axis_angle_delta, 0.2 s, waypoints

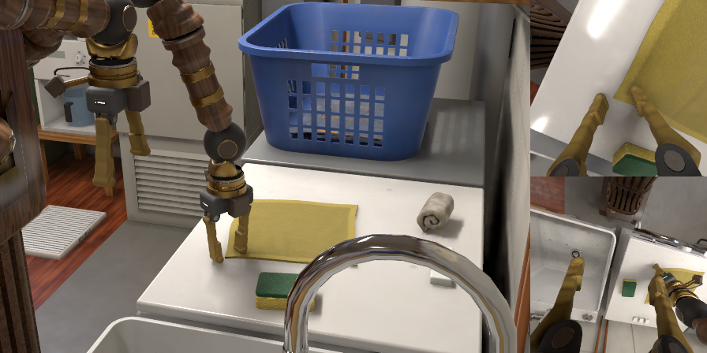R 364 20 270, 0 0 -100, 0 100 0, 100. L 443 233 18, 0 0 -100, 59 81 0, 36. Camera 821 -811 670, -26 87 -42, 96 28 -1

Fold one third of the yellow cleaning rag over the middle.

right position: 0.0 0.1 0.0
left position: 0.7 1.0 -0.4; rotation: -0.38 0.27 0.88 0.4; gripper: 0.7
